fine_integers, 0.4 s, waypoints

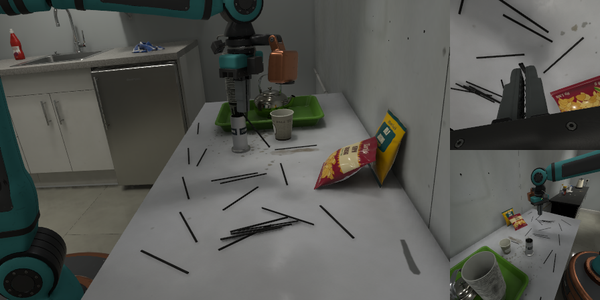R 505 340 192, -3 -7 -100, 17 98 -8, 4. Camera 857 -414 431, -44 81 -38, 89 44 -11
50547,34047,19152,-2743,-31011,1197,409

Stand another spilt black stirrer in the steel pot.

45029,41295,22944,-1803,-28500,766,605
